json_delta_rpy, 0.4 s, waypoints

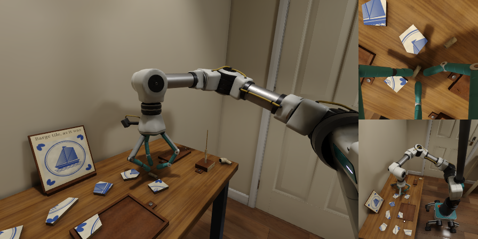R 593 36 8, -1 0 -100, -6 -100 0, 24, tips 0 -18 168, 16 10 168, -16 9 168. Camera 281 399 313, 50 -83 -24, -85 -52 3

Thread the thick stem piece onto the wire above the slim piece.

{"arm": {"position": {"x": -0.9, "y": 0.3, "z": -30.1}, "rotation": {"roll": 0.0, "pitch": 0.1, "yaw": -0.5}, "thumb": {"thumb_x": 0.0, "thumb_y": -0.2, "thumb_z": 0.1}, "index": {"index_x": -0.1, "index_y": 0.0, "index_z": 0.1}, "middle": {"middle_x": 0.1, "middle_y": 0.0, "middle_z": 0.1}}}
